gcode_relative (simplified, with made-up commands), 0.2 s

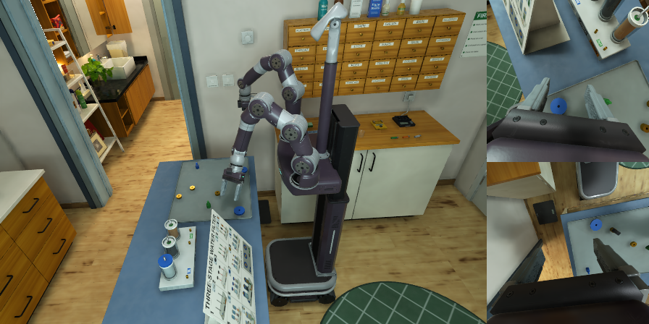R 300 -370 301, 0 0 -100, 0 100 0, 94. L 407 159 168, 28 46 -85, 86 -52 0, 68. Base. Camera 308 1186 1111, 2 -81 -59, -100 2 -6

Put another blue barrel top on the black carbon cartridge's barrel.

T2 G91 G1 X-15.6 Y-20.5 Z-37.8 A-0.2 B-0.1 C-0.3 S67.5
